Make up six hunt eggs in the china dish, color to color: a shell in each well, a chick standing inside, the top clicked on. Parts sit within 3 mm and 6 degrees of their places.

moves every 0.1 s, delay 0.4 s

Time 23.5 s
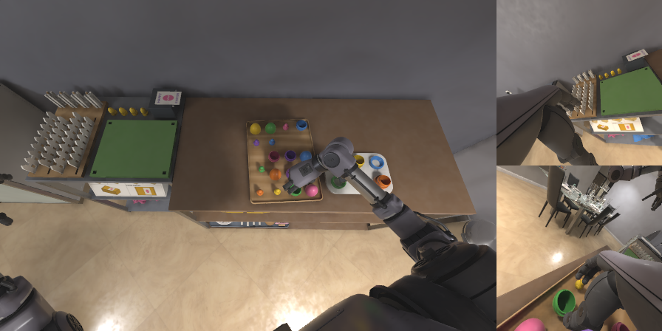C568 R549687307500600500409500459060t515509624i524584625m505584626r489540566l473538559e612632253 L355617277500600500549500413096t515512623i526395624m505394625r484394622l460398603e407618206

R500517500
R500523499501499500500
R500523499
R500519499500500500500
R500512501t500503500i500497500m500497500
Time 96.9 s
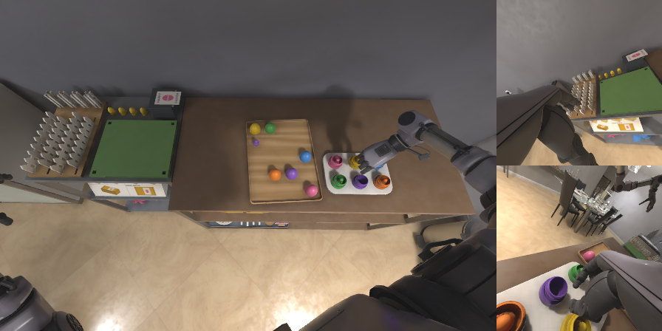C568 R615686327501600500410500456009t515530624i522563625m505543574r489540565l473538559e635596273 L355617277500600500549500413096t515512623i526395624m505394625r484394622l460398603e407618206

R445500520500504500500
R445500520501504500500
R444501520501504500500
R445501520500504500500
R444500520500505500500
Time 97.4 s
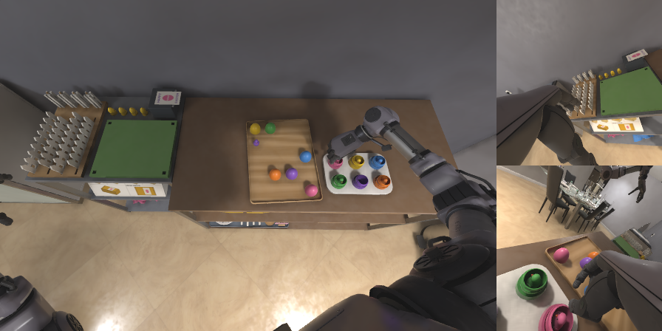C568 R586686337500600499407500464009t515530624i522563625m505543574r489540566l473538559e622614274 L355617277500600500549500413096t515512623i526395624m505394625r484394622l460398603e407618206

R444499521500505500500
R444500520501504500500
R444500520501504500500
R444500520501504500500
R445500520500504500500
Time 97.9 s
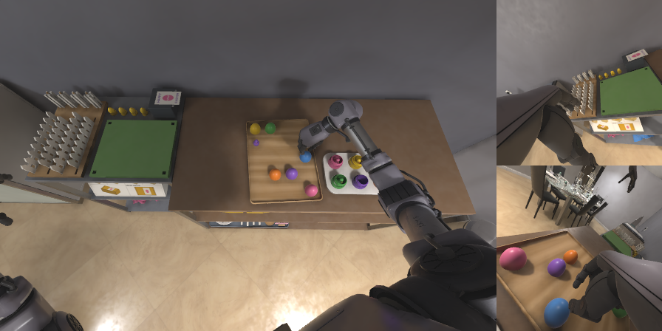C568 R558686347500600499404500471009t515530624i522563625m505543574r489540566l473538559e598628280 L355617277500600500549500413096t515512623i526395624m505394625r484394622l460398603e407618206

R445500520500504500500
R447499519501504500500
R457499515501504500500
R468500511
R483500506
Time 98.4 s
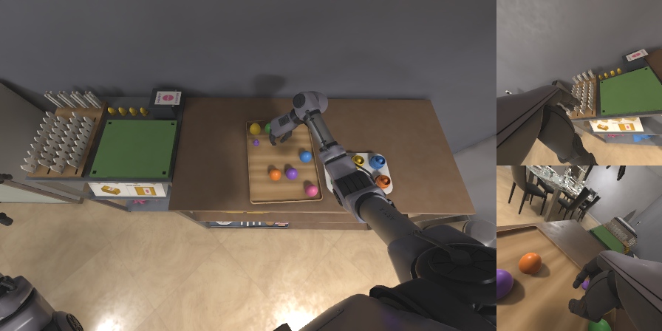C568 R529687357500600500402500478009t515530624i522563625m505543574r489540566l473538559e570631289 L355617277500600500549500413096t515512623i526395624m505394625r484394622l460398603e407618206

R494500503
hold
hold
hold
hold
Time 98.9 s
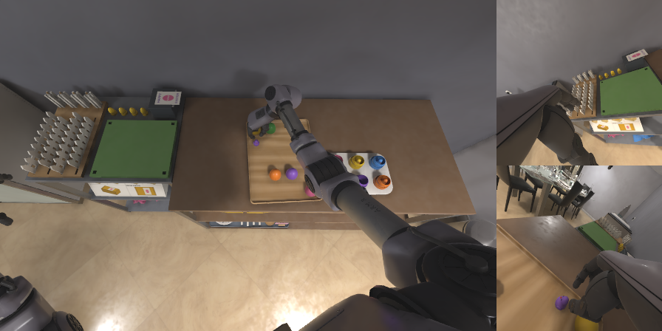C568 R509686364500600500402500483009t515530624i522563625m505543574r489540566l473538559e552624295 L355617277500600500549500413096t515512623i526395624m505394625r484394622l460398603e407618206

hold
R501500500
hold
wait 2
R500512500
R500522500
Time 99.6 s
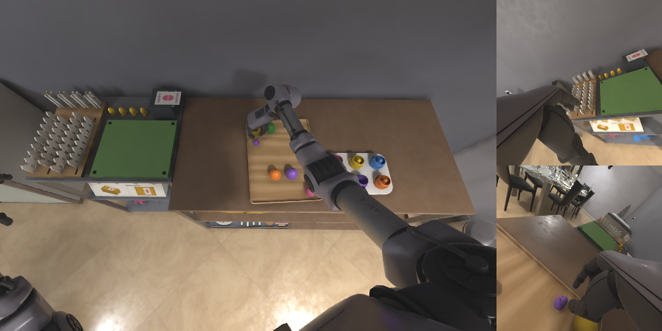C568 R509686364500600500402500483009t515530624i522563625m505543574r489540566l473538559e552624295 L355617277500600500549500413096t515512623i526395624m505394625r484394622l460398603e407618206

R500527499
R499521500
R500513500
hold
R500501500
Rt500501500i500499500
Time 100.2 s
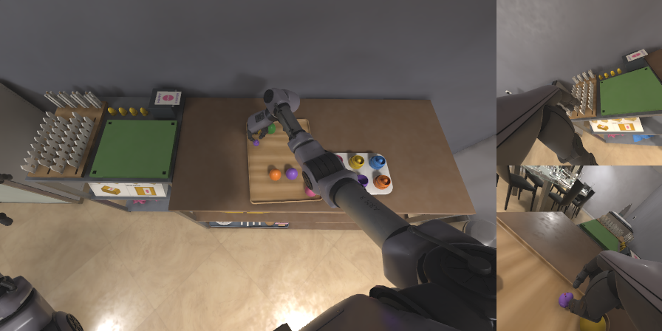C568 R510693364500600500402500483009t515530624i522563625m505543574r489540566l473538559e550622297 L355617277500600500549500413096t515512623i526395624m505394625r484394622l460398603e407618206

Rt500504500i500496500
hold
Rt500504500i500496500
Rt500504500i500495500
Rt500502499i500497499
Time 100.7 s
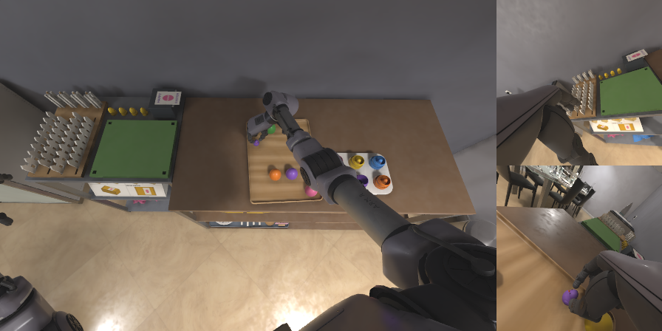C568 R509697364500600500402500483008t515530624i522563625m505543574r489540566l473538559e548620299 L355617277500600500549500413096t515512623i526395624m505394625r484394622l460398603e407618206

Rt501503499i500497498m500500498r500501498l500500498
Rt501506498i500495498m500500497r500500497
Rt501506499m500500497r500500497l500500497
Rm500500497r500500497
hold
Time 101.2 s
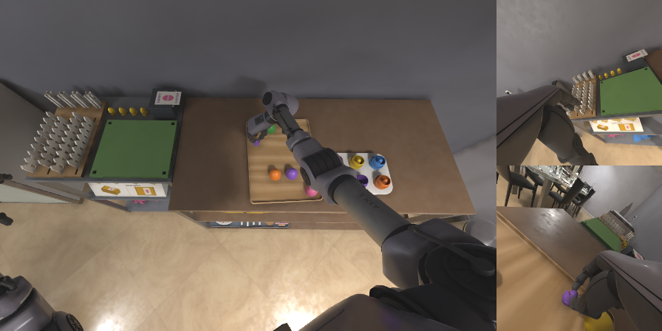C568 R509697364500600500402500483003t515533624i521559626m505543574r489540566l473538559e548620298 L355617277500600500549500413096t515512623i526395624m505394625r484394622l460398603e407618206

R500499500m500500498r500501499l500501499
R500490500
R501479500
R508466497500499500500
R517459493500497500500
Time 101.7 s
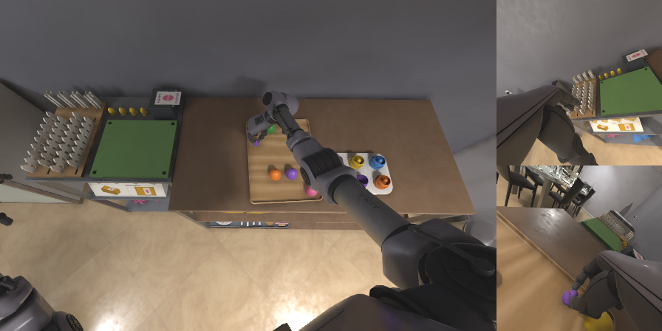C568 R509697364500600500402500483002t515534624i521559625m505543569r489540561l473538556e548620298 L355617277500600500549500413096t515512623i526395624m505394625r484394622l460398603e407618206

R533470486500494500500
R545485480499493500500
R554496476499492500500
R556499476499491500500
R555500477499491500500
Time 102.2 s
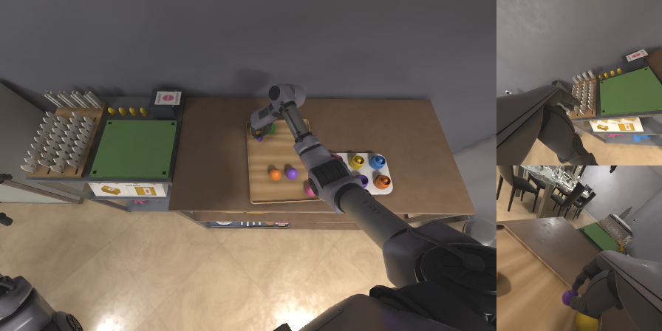C568 R514682362500600501402500480002t515534624i521559625m505543568r489541561l473539555e555626293 L355617277500600500549500413096t515512623i526395624m505394625r484394622l460398603e407618206

R554500477499491500500
R554501477499491500500
R555501476499491500500
R555500476499491500500
R554500477500492501500
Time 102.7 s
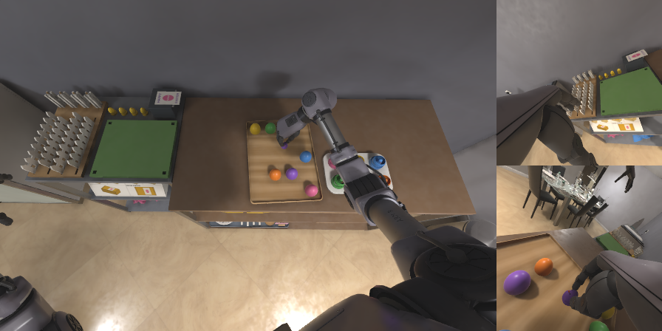C568 R541680351500600501406501466002t515534624i521559625m505543568r489541561l473539555e580631286 L355617277500600500549500413096t515512623i526395624m505394625r484394622l460398603e407618206

R554500477500492501500
R555500477499492500500
R554500477499491500500
R554500477500491500500
R553500477500491500500
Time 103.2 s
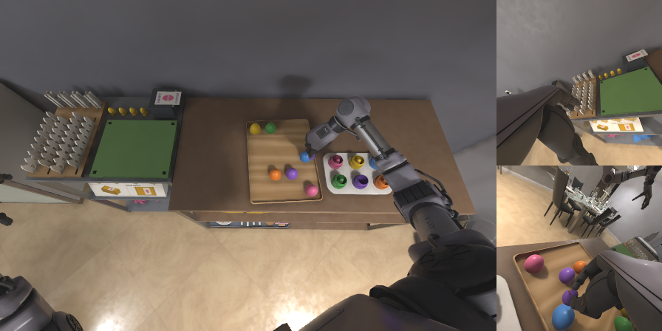C568 R568680339500600501412500452002t515534624i521559625m505543568r489541561l473539555e609623278 L355617277500600500549500413096t515512623i526395624m505394625r484394622l460398603e407618206

R555500476500491500500
R554500477499492500500
R551500478499492500500
R541500482500493500500
R532499486500495499500
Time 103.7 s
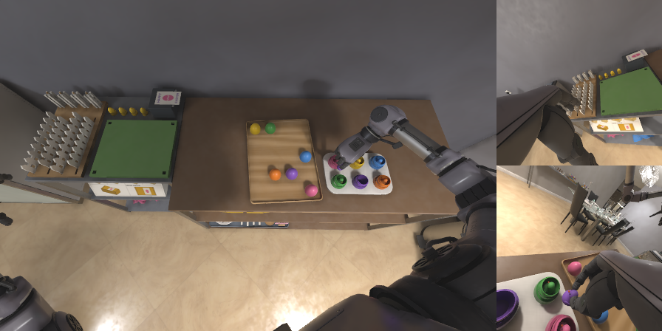C568 R596680327500600501421500439002t515534624i521559625m505543568r489541561l473539555e631604274 L355617277500600500549500413096t515512623i526395624m505394625r484394622l460398603e407618206

R517499493
R506500497499499500500
hold
hold
hold
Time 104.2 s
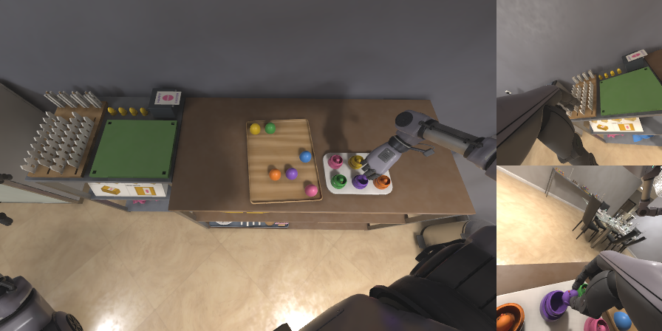C568 R617680319500600501428500430002t515534624i521559625m505543568r489541561l473539555e639583275 L355617277500600500549500413096t515512623i526395624m505394625r484394622l460398603e407618206

hold
R500508500
R500516500
R499525500
R499527501
R499523501
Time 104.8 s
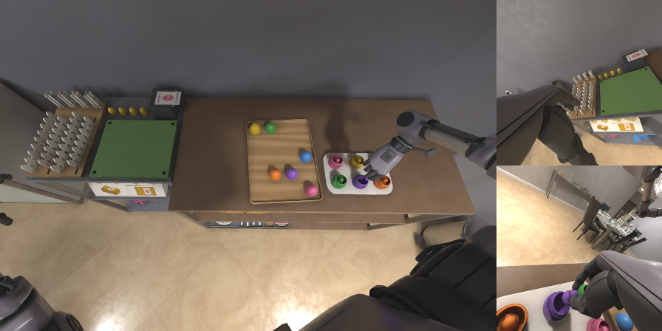C568 R618680318500600500429500430002t515534624i521559625m505543568r489541561l473539555e639583275 L355617277500600500549500413096t515512623i526395624m505394625r484394622l460398603e407618206

R500517500t501504499i500496499
R501508500t500501500i500499500
R500504500t500499500i500501500
hold
Rt500499500i500501500
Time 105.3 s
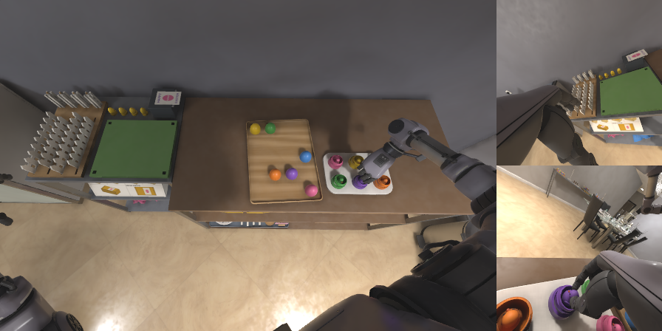C568 R618690318499600499429499430002t515534624i521559625m505543568r489541561l473539555e634601270 L355617277500600500549500413096t515512623i526395624m505394625r484394622l460398603e407618206

Rt500498500i500501500
Ri500502500
Rt500498500
Rt500498500
hold
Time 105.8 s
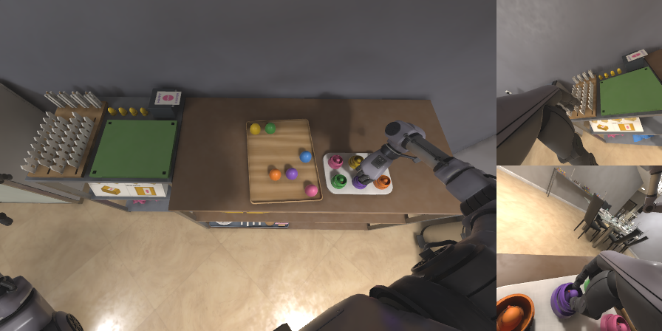C568 R618693318500600500429500430004t515533624i522560626m505543568r489541561l473539555e632604270 L355617277500600500549500413096t515512623i526395624m505394625r484394622l460398603e407618206

Rt500498500
Rt500498500
Rt500497501i500502500
hold
hold
hold
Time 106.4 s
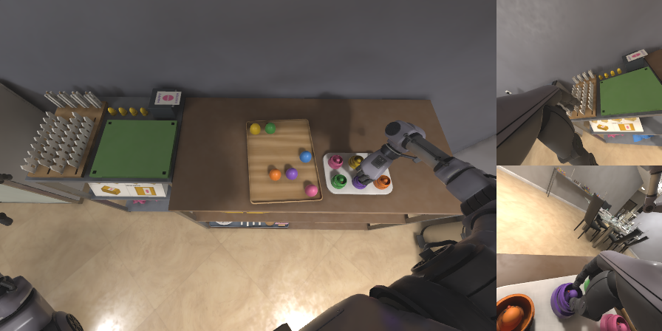C568 R618693318500600500429500430005t515532624i522561625m505543568r489541561l473539555e632604270 L355617277500600500549500413096t515512623i526395624m505394625r484394622l460398603e407618206

hold
hold
hold
Ri500502501
hold
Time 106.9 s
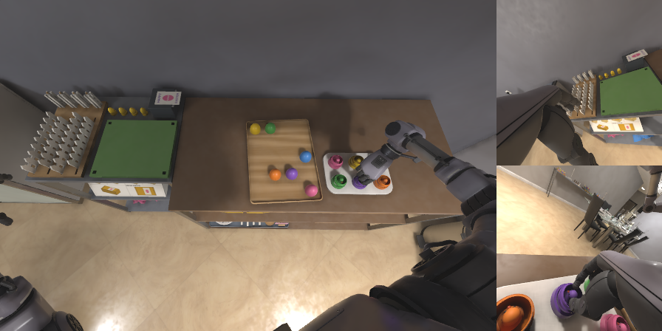C568 R618693318500600500429500430006t515531624i522561625m505543568r489541561l473539555e633604270 L355617277500600500549500413096t515512623i526395624m505394625r484394622l460398603e407618206

hold
hold
hold
hold
hold
Rt499497500i500503501
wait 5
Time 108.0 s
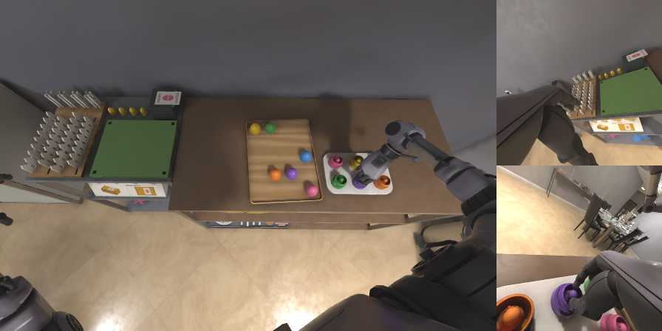C568 R618693318500600500429500430006t515531624i522561626m505543568r489541561l473539555e633604270 L355617277500600500549500413096t515512623i526395624m505394625r484394622l460398603e407618206

Ri500503500
hold
hold
R500490500t499496501i500504501
R500481501500501500500t500499501i500501501m500500506r500499505l500499504
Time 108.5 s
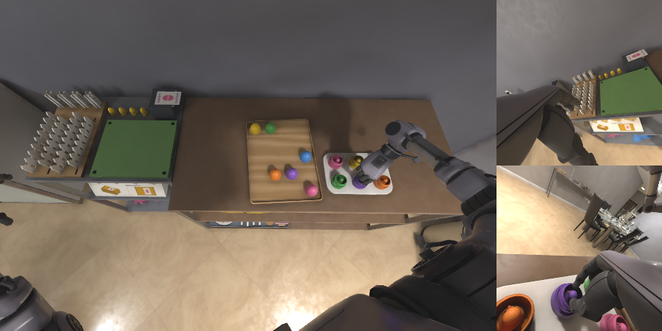C568 R618693318500600500429500430006t515531624i522561626m505543568r489541561l473539555e633604270 L355617277500600500549500413096t515512623i526395624m505394625r484394622l460398603e407618206

R501476505500505500500t501503499i500497499
R500480509500511500500t501510497i499491497m500500502r500500502l500500501
R500487512500516500500t501502500i500499500m500500501r500500501l500500501
R501492513500519500500t500499501
R501497513500519501500i500503501
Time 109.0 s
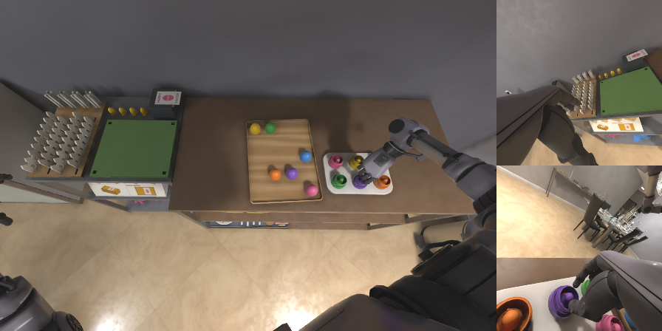C568 R618688318500600500428500431010t514529625i522564626m505543572r489540564l473538558e635599270 L355617277500600500549500413096t515512623i526395624m505394625r484394622l460398603e407618206

R501498513500519501500
R500500513500519500500
R501500513501520500500
R501500513501519500500
R502500514500520500500
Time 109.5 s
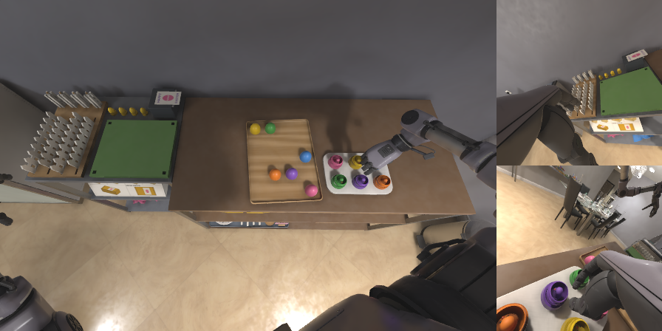C568 R618683324500600500413500452005t515532624i522561626m505543574r489540566l473538559e638589274 L355617277500600500549500413096t515512623i526395624m505394625r484394622l460398603e407618206

R501500514500520500500
R500500513500519500500
R500500513501519500500
R500500513501519500500
R501500513500519500500
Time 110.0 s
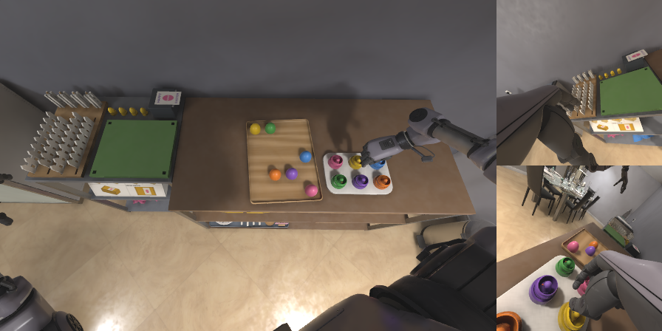C568 R619683331500600500401500488005t515532624i522561625m505543574r489540566l473538559e638587274 L355617277500600500549500413096t515512623i526395624m505394625r484394622l460398603e407618206

R501500513500518500500
R501500511500515500500
R500500507500511500500
R500501504501506500500
hold
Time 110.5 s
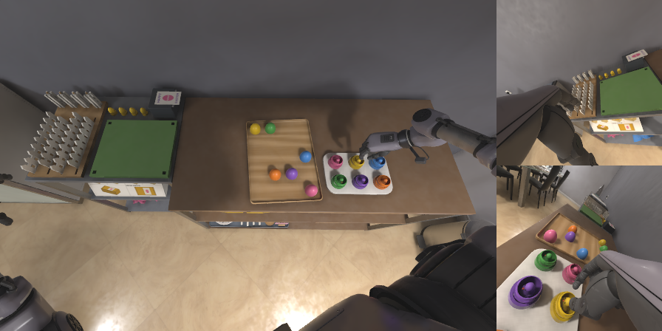C568 R619683338500600500402500522005t515532624i522561625m505543574r489540566l473538559e639583275 L355617277500600500549500413096t515512623i526395624m505394625r484394622l460398603e407618206

hold
hold
hold
hold
R499500499
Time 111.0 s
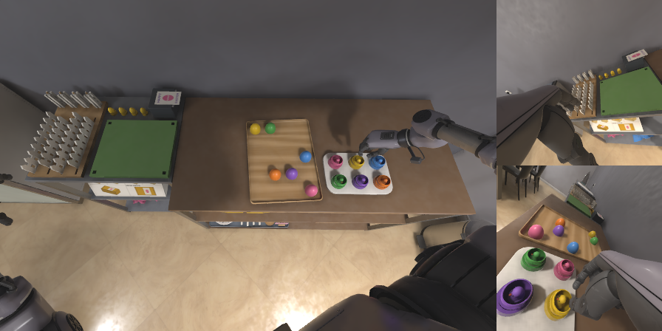C568 R619683341500600500406500535005t515532624i522561625m505543574r489540566l473538559e639581275 L355617277500600500549500413096t515512623i526395624m505394625r484394622l460398603e407618206

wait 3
R500506500
R500513500
R499520498
R499521499
R500518499
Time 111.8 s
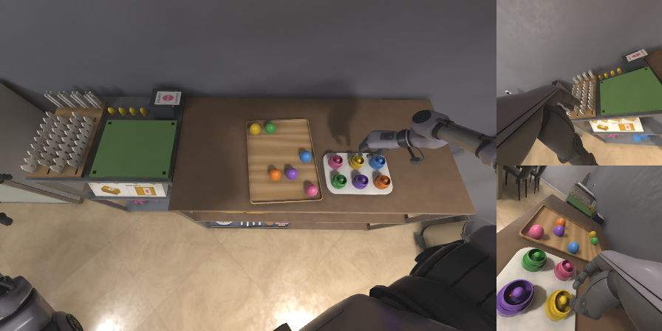C568 R619683340500600500406500535005t515532624i522561625m505543574r489540566l473538559e639581275 L355617277500600500549500413096t515512623i526395624m505394625r484394622l460398603e407618206

R500513499
R500507500
hold
Rt500499500
Rt500502500i500501501
